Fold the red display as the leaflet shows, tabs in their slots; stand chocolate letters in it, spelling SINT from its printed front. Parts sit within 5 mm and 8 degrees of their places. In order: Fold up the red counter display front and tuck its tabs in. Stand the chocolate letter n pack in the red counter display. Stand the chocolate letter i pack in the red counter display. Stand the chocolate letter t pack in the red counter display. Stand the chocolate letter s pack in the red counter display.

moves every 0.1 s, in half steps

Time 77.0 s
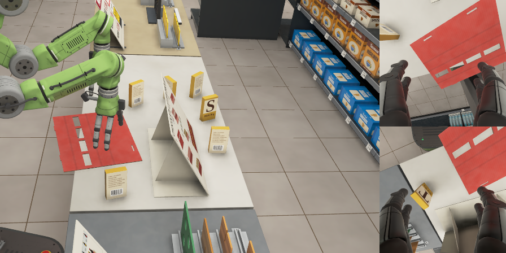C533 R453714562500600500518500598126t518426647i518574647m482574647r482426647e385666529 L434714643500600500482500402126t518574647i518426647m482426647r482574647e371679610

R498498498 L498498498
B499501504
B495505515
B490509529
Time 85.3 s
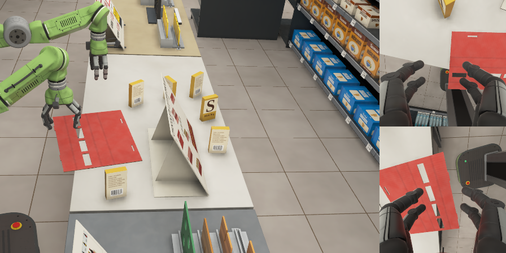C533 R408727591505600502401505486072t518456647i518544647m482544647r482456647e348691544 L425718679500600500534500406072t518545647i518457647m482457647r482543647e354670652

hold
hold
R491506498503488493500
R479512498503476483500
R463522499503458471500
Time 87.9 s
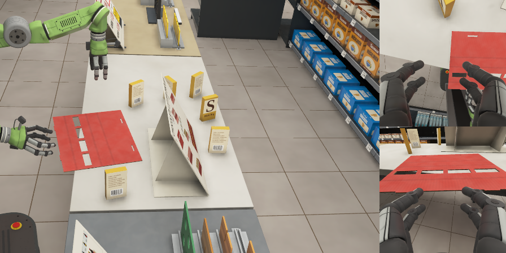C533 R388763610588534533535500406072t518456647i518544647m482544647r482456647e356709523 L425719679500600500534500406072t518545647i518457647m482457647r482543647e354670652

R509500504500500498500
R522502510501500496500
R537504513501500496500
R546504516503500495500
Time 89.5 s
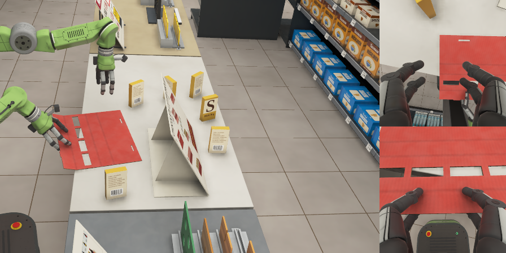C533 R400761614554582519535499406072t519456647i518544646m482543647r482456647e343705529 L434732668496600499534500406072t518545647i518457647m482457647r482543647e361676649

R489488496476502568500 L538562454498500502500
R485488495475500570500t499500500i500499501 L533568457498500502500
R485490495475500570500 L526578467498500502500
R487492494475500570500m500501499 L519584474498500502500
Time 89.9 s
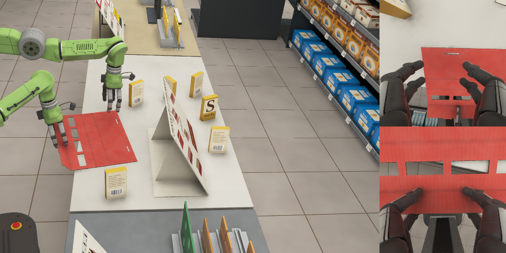C533 R397759613516599506535500406072t519456647i518544646m482543647r482456647e349701546 L440745660493600498534500406072t518545647i518457647m482457647r482543647e370679647

R491494498475500570500r500501499 L515576481498500500500
R496496499474502568500t499500500 L510564488498500500500
R506498501477502559500m500502500 L503546493
R517498505483500548500i500499501 L500530498
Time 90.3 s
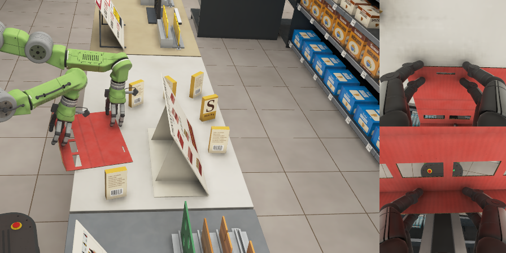C533 R396757613465593487535500406072t519456647i518544646m482543646r482457646e366693564 L444760656491600497534500406073t518544647i518456646m482456647r482543646e375681647

R528500509489500530500r500499500 L494526499
R539502513i500499502
R546502516m500501500 Lt500499500r500502501
R542502517i500498501r500497501 L492526500
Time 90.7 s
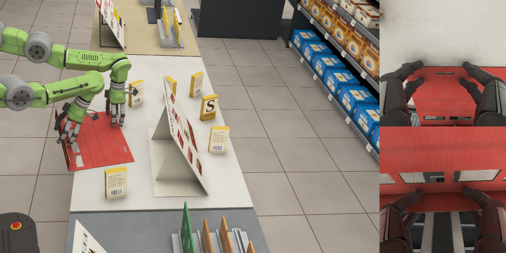C533 R401757614453587482535500406072t518456647i518544647m482545646r482458646e377688573 L444760656492600498535500406073t518544647i518455646m482455646r482542646e375682647

R529502511 Lt500499499i500501501r500503501
Rt501500500i500498500r500496500 Lm500502501
R498502498503502495500 Lr500504502
R482500493506502489500m500499500 Lt500501500m500502501
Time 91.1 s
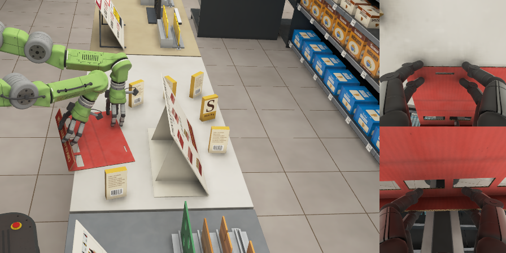C533 R403757615455588483536500407071t519456647i518543647m482545646r482457647e378688574 L444760656492600498535500406072t518543646i518456646m482455646r482542646e375681647

R463502487508502478500 Lm500503501
R452502483512502467500i500500499r500497500 Lr500505502
R458500483517502452500i500501499
R467496488521502439500r500498500 Li500501501
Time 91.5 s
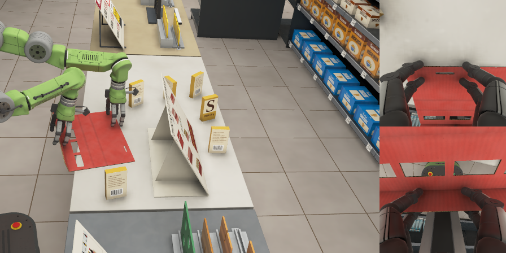C533 R396757613473596490535501406070t519456647i518542647m482544646r482455647e360696559 L444760656492600497535500406072t518544646i518456646m482455646r482543646e375681647

R469492488523502430500i500502500 Lm500503501r500506501
R469484488528502421500r500501500
R467474488529502425500r500502500 L489522498
R465466488525500438500 L489512496r500506501
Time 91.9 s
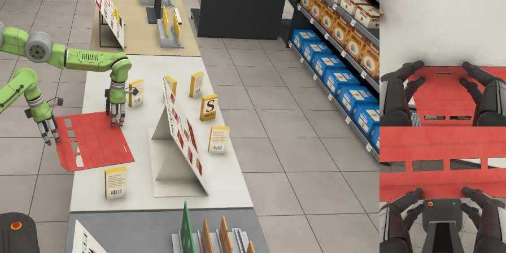C533 R390753610533594511534499406072t519456647i518544647m482544646r482455647e343701532 L444760656492600497534500406071t518544646i518457647m482456647r482543647e375681647

R463474487521500449500 L482498493497500505500i500500501
R458488483518500456500e540502433 L475480486497500507500
R457514486516500456500e556510461 L463464476494500513500m500499500r500501500
R460542491519500450500e562518494 L448458463492500520500i500500499m500498499r500497499
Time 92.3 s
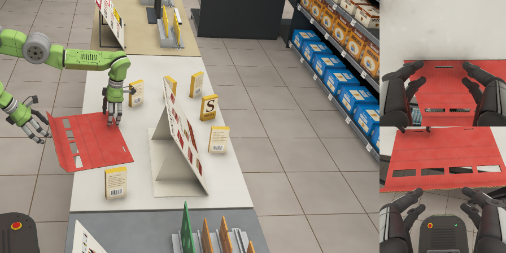C533 R383751607563574522534499406072t519456647i518544647m482544646r482455647e351701517 L440756653486599495534500406072t518544646i518456648m482458647r482548648e372681646

R472562505521500447500e548528530 L442466460491500526500r500496499
R490572520519498450500e518540552 L442478464489500529500
R504568532517498458500 L450492475489500529500
R513558538512498469500 L454506482491500526500r500499500
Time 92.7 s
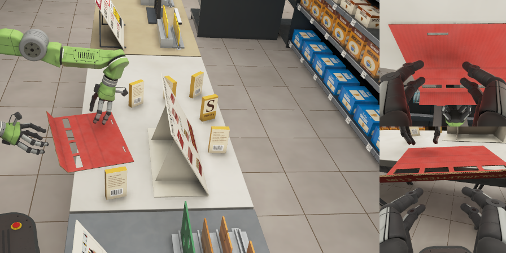C533 R381764611585543531534500406072t519456647i518544647m482544646r482456647e356709527 L427751645468594488534500406072t518544646i518456647m482456646r482545647e372678644

R515544536508498480500 L463508487492500522500
R511528524506500487500 L471508489493500518500
R504514511 L482504493496500511500
R501506504 L491500498
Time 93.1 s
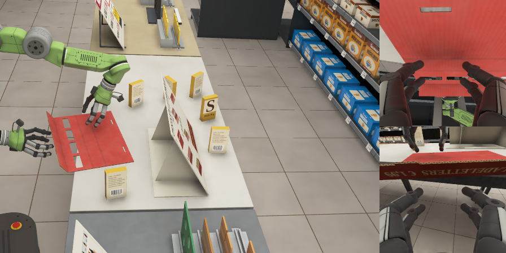C533 R384771617589531533534500406072t519456647i518544647m482544646r482456647e352713535 L422753643457589484534500406072t518544646i518456647m482456646r482544647e375676644

hold
hold
L498500500
R502500500 L498506498
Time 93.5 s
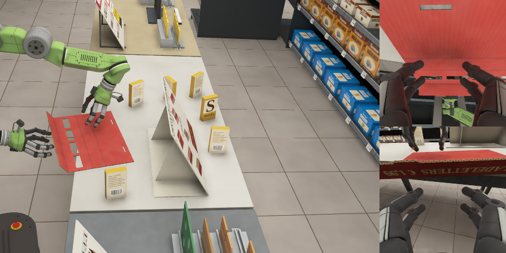C533 R384771617589531533534500406072t519456647i518544647m482544646r482456647e352713535 L421753643456588484534500406072t518544646i518456647m482456646r482544647e375676644

R506500501500498498500 L497512496500498500500
R521500502501498496500 L495520497500496500500
R536502505503496493500 L493524495500496500500
R538496507503496493500 L491522496
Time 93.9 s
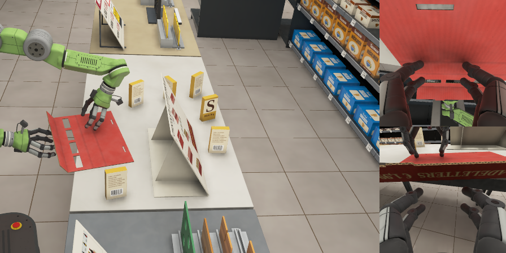C533 R389772618589529535536500407072t519456647i518544647m482544646r482456647e351713534 L420757642456588483536500407072t518544646i518456646m482456646r482544647e375678644

R534488506503496495500e497498494 L491518496500498498500e487536498
R525472505501498496500e495492487 L491518498
R519454505e499490482 L489518498
R518442509502500498500e500490480 Lt501501501i500501502
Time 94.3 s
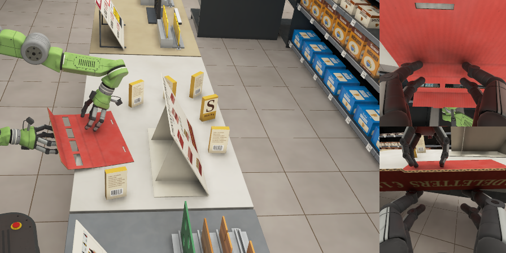C533 R395765619590526536538500407072t519456647i518544647m482544646r482456647e351712531 L420758642458589484537501407073t518543646i518455645m482456646r482544647e373682644

R520436510503500495500e499492482 Li500502502
R527432511502500491500t499500500 L490518500
R536432516504500491500 Li500502502
R542442518504500491500
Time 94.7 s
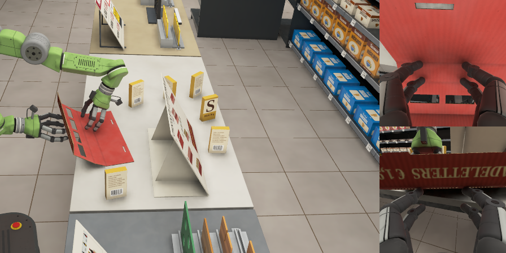C533 R401751621590522537538500407072t518456647i518544646m482544646r482456647e350710527 L421757642458589484537500407072t518543647i518455646m482456646r482544646e373682644

R547450522502500491500 Li500503502
R547460522t501500500
R542472518 Li500503502
R520490510 Lm500500501
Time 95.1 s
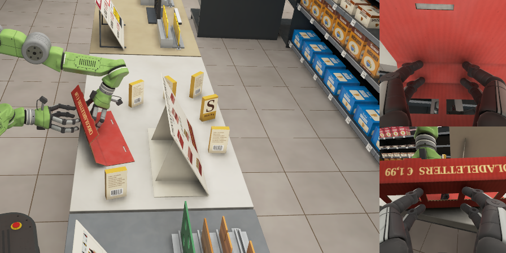C533 R410743625591518537537500407072t518456646i518544646m482544646r482456647e347710529 L421757642458589483538500407073t519544647i518455647m482456646r482545646e374681644

R492510500498498502500i500499501 Lt500501500r500499501
R461538485497498505500
R440560475497500507500 L489518498r500499501
R443566478498500509500 L494508499
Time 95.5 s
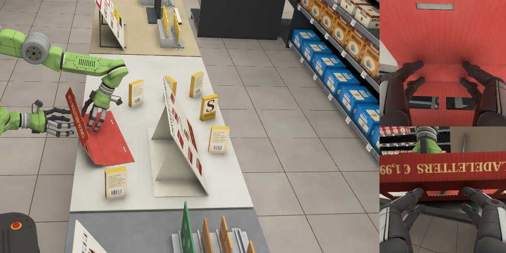C533 R403749623591520537537500407072t519456646i518544647m482544646r482456647e349710528 L421757642458589484538501407073t519544647i518456647m482456647r482544647e373682644

R459558485495500507500 L501496504i500503501
R478538490497500505500 L520490510498500498500r500500499
R489518494 L542484518500500492500t500499500
Ri500500499 L557486524504500487500i500499499
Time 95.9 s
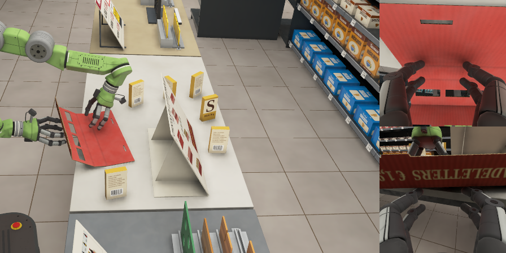C533 R397758621590524536537500407071t519456646i518544647m482544646r482456647e351711528 L426756644459590484537500407071t519545647i518458648m482456647r482543647e377679645

L559498523504500487500i500498499
L537512515502500491500
R500500500i500501500 L514522508503500493500
R507490503 L498526500501500496500
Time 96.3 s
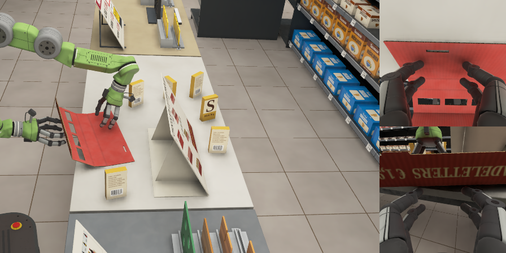C533 R397758620590524536537500407071t519456646i518543646m482544646r482456647e351711528 L434757648464592486537500407072t519544647i518456647m482456647r482544646e384676647

R518478507500500498500 L491524498
R535464514503500493500 L489526498
R553452523504500491500
R564450527504500489500
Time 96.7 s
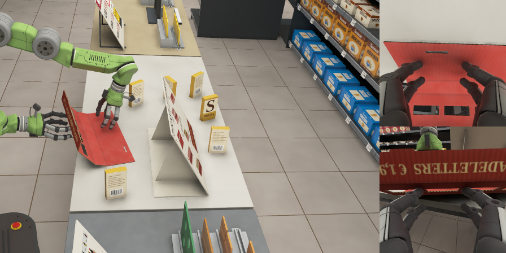C533 R404750623591520537537500407072t519456646i518544646m482544646r482456647e348710529 L435758648467594487538500407072t518543646i518455646m482456647r482544646e383677647

R569454530504500489500
R569464530506500489500t499500500 Lt500502500
R555476524504498489500 Li500502502
R511502504501498496500 Li500503502
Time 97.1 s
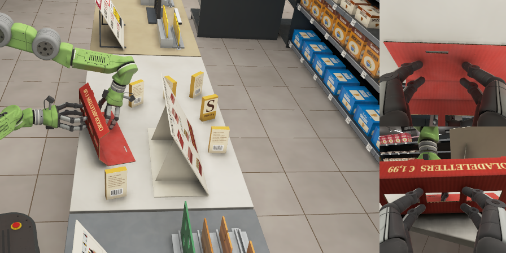C533 R417742628592511537537500407072t518456646i518544646m482544646r482456647e346711534 L435758648468594487538500408072t518543646i518455645m482456647r482544646e383677647

R465526488498500502500 Lt500502501
R450552481i500499501
R460562483499500504500t501500500
R489540494500498502500 Li500503502
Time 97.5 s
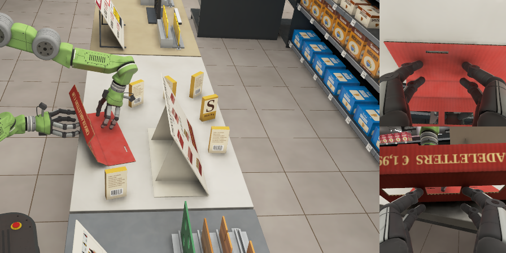C533 R409750625592512537537500407072t518456646i518544647m482544646r482456647e348712532 L435758648468594487538501408072t518543646i518455646m482456647r482544646e383677647

R518512509502498498500
R544492518501500494500i500499500 Li500503502
R560484525501500494500 Lt501503501i500503502
R562484527 Li500503503
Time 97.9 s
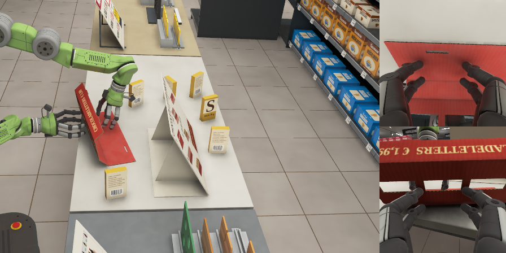C533 R416749628593507537537500407072t519456646i518544646m482544646r482456647e347713536 L435758648468594487538501408072t518544646i518455646m482456647r482544646e383677646

R557490524500498500500
R550494519t499500500
R544498516
R535502512
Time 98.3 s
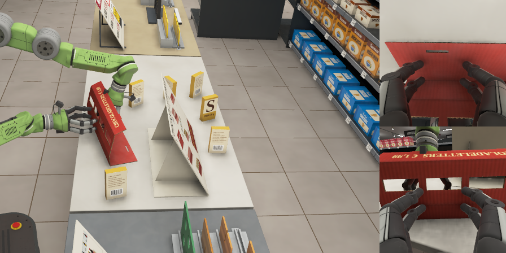C533 R425747632592507539539500408071t518456646i518543647m482544646r482456646e347713540 L436758648468594488538501407072t519545647i518456647m482456647r482544646e383677646

R522502508i500501500 Lt499501500
R502498502498504502500r500499502
R480492492499504504500 Lt499497500i500507500m500506499r500493500
R452482474498502509500 Lt500490499i500515498m500515498r500485499
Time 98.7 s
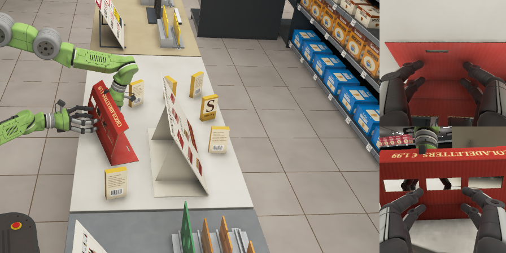C533 R425746631592510538539500408072t518456646i518544647m482544646r482456647e346713539 L436758648468594488538501407073t518545647i518456647m482457647r482542646e384677646

R433472458494502513500 Lt500486499i500521497m500519497r500481498
R437460439492502520500t501500500 Lt500488499i500515499m500509499r500492499
R451448424488502525500r500501499 Lt500493500i500511500m500498501r500502501
R475440423489502527500 Lt500497500i500503501m500492501r500508501
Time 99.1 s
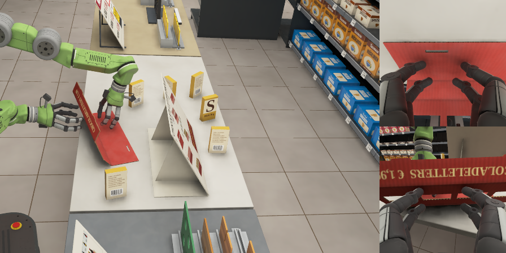C533 R412738619590525537538500408072t519456646i518544647m482544646r482456647e345706522 L436758648468594487538500407064t518541646i518461645m482471645r482529645e383677647

R495438432490502524500e477462433 L483524497t500499500i500501501m500491501r500509501
R509448449492502520500e471482457 Lt500500501i500500502m500493501r500507501
R512462467492500514500 Li500499502m500495501r500506501
R508478486 Lt500501501m500496500r500504500
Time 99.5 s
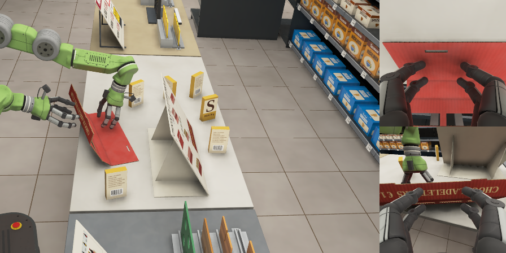C533 R412727607585540535538500407072t519456646i518544647m482544646r482456646e339700511 L436758648468594487538500407064t518540646i518460645m482462647r482538647e383678647

R504492497 Lt500502501i500498502m500497500r500503500
hold
Lm500498500r500502500
Li500497502
hold
Lt500503500
R501502504
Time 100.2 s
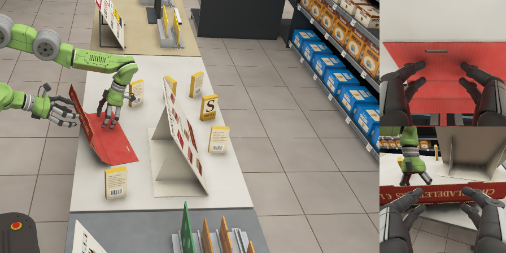C533 R413726606585540535538500407072t519456646i518544647m482544646r482456646e339699511 L436758648468594487538500407064t518541646i518460645m482458647r482542647e383678647

Lm500499500
hold
hold
R506496509 Lr500501500
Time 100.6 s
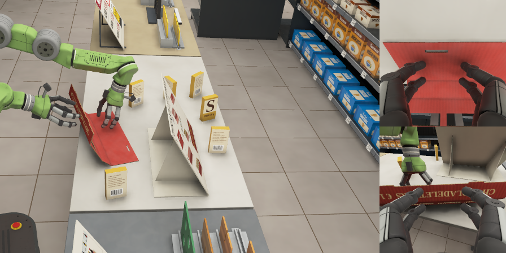C533 R413726607585540535538500407072t519456646i518544647m482544646r482456646e339700511 L436758648468594487538500407064t518541646i518461645m482458647r482542647e383678646

R514488520500498502500 L484520499
R520482529500496500500 L488510500497500505500
R520480533500494500500 L496498501498496500500
R513484524 L512488498501496494500
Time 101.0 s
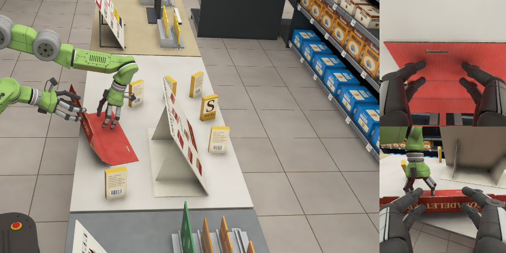C533 R417723613583541537541500409072t519456646i518544647m482544646r482456646e338701517 L437758648469594487539500408067t518543646i518460646m482458647r482543647e382678646

R504492511 L534480496505496485500i500495501m500499500r500501500
R498496502 L559484491511498473500
L577496489514498467500
L581502487514500467500m500499500r500501500
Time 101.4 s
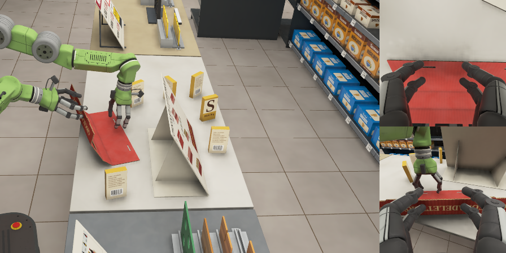C533 R417722614583541537541500409072t519456646i518544647m482544646r482456646e339701518 L449756647485599493540500409071t518543646i518456647m482457647r482543647e383679644

L573506488512500469500
L545518491508500480500
R500500502 L515526495e513486495
R510496508498500500500 L500524498500500498500
